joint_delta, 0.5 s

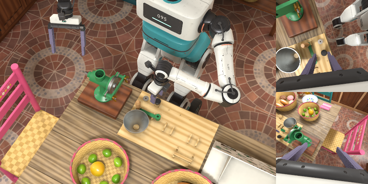R joints 63 61 -26 114 -94 102 18, 477 -293 279, 43 25 -87, 44 -90 -5, 128. L joints 69 39 -66 121 -99 102 -18, 376 124 104, 1 -8 -100, -100 10 -2, 48. Torso joints 315. Base. Camera 1127 524 1664, -41 -27 -87, -55 84 -1

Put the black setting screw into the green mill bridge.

R499501501500501499499500 L540488441498508509543500
